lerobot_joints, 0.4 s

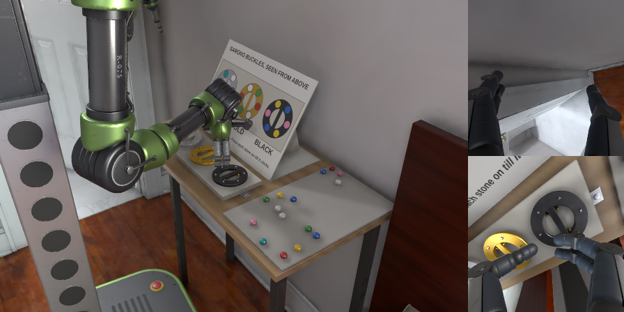R joints -27 -18 113 29 -65 133, 341 -33 56, 0 1 -100, -36 -93 -1, 22, tips 0 -20 130, 12 19 131, -12 19 131. L joints 57 28 89 9 -107 12, 451 761 260, 42 63 -66, -16 -66 -73, 126, tips 0 75 145, 12 -74 147, -12 -74 147. Torso joints 694. Base. Camera -102 -991 749, 38 75 -54, 89 -45 -1
{"right_j1.pos": -26.8, "right_j2.pos": -18.3, "right_j3.pos": 113.1, "right_j4.pos": 28.9, "right_j5.pos": -65.5, "right_j6.pos": 132.7, "right_grip.pos": 18, "right_thumb_x.pos": 0.0, "right_thumb_y.pos": -20.4, "right_thumb_z.pos": 129.6, "right_index_x.pos": 11.5, "right_index_y.pos": 19.2, "right_index_z.pos": 130.8, "right_middle_x.pos": -11.5, "right_middle_y.pos": 19.2, "right_middle_z.pos": 131.1, "left_j1.pos": 57.1, "left_j2.pos": 27.8, "left_j3.pos": 88.7, "left_j4.pos": 9.1, "left_j5.pos": -106.8, "left_j6.pos": 12.3, "left_grip.pos": 100, "left_thumb_x.pos": 0.0, "left_thumb_y.pos": 75.2, "left_thumb_z.pos": 145.4, "left_index_x.pos": 11.5, "left_index_y.pos": -74.1, "left_index_z.pos": 146.5, "left_middle_x.pos": -11.5, "left_middle_y.pos": -74.1, "left_middle_z.pos": 146.5, "t1.pos": 693.8, "forward.pos": 0.0, "left.pos": 0.0, "turn_left.pos": 0.0}

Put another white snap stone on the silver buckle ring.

{"right_j1.pos": -5.6, "right_j2.pos": -21.8, "right_j3.pos": 115.7, "right_j4.pos": 29.1, "right_j5.pos": -65.6, "right_j6.pos": 130.9, "right_grip.pos": 18, "right_thumb_x.pos": 0.0, "right_thumb_y.pos": -20.2, "right_thumb_z.pos": 129.5, "right_index_x.pos": 11.5, "right_index_y.pos": 19.3, "right_index_z.pos": 130.7, "right_middle_x.pos": -11.5, "right_middle_y.pos": 19.3, "right_middle_z.pos": 131.0, "left_j1.pos": 57.1, "left_j2.pos": 27.8, "left_j3.pos": 88.6, "left_j4.pos": 9.1, "left_j5.pos": -106.7, "left_j6.pos": 12.3, "left_grip.pos": 100, "left_thumb_x.pos": 0.0, "left_thumb_y.pos": 75.2, "left_thumb_z.pos": 145.4, "left_index_x.pos": 11.5, "left_index_y.pos": -74.1, "left_index_z.pos": 146.5, "left_middle_x.pos": -11.5, "left_middle_y.pos": -74.1, "left_middle_z.pos": 146.5, "t1.pos": 693.8, "forward.pos": 0.1, "left.pos": -0.1, "turn_left.pos": 0.0}
